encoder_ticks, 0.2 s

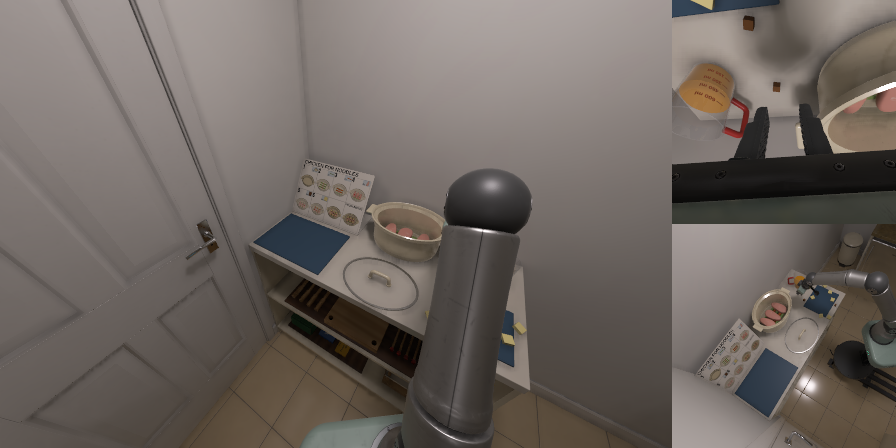R joints 18 32 -18 95 6 31 3, 566 -340 189, 28 -29 -91, 62 78 -6, 30. Torso joints 565. Base. Head -5 38. Camera 18 143 739, 78 -7 -62, -9 -100 0
2248,2409,1846,3131,2112,2404,2077,30,565,0,0,2048,1991,2481

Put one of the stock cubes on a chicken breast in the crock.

2361,2420,1919,3190,2165,2245,1980,30,565,0,0,2048,1992,2480
